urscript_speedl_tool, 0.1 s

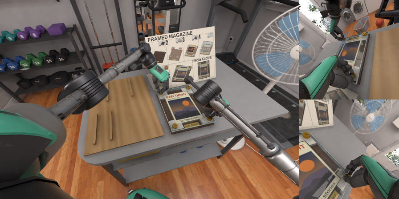R 245 448 325, 1 100 2, 90 -2 44, 6, tips 18 37 125, 24 58 125, 6 58 125, -9 40 66, -22 40 59. L 37 450 497, 2 100 0, -84 2 55, 0, tips 18 -40 123, 24 -58 125, 6 -52 123, -10 -42 60, -21 -41 54. Base. Head 25 40. Camera 1301, -4 72 69, 100 5 0

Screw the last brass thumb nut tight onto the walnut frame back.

speedl(in_tool([0.000, 0.000, 0.000, 0.00, 0.00, 0.00]), a=5) # right
rq_move(233) # right
set_thumb([-0.011, -0.001, 0.000]) # right
set_index([0.000, 0.000, 0.000]) # right
set_middle([-0.009, 0.000, 0.018]) # right
set_ring([0.000, 0.000, 0.000]) # right
set_little([0.000, 0.000, 0.000]) # right
speedl(in_tool([0.000, 0.000, 0.000, 0.00, 0.00, 0.00]), a=5) # left
rq_move(255) # left
set_thumb([-0.001, -0.020, -0.011]) # left
set_index([-0.002, 0.010, -0.010]) # left
set_middle([-0.002, 0.019, -0.010]) # left
set_ring([0.000, 0.000, 0.000]) # left
set_little([-0.003, 0.001, -0.015]) # left
set_base([0.000, 0.000, 0.00])
set_head([0.00, 0.00])
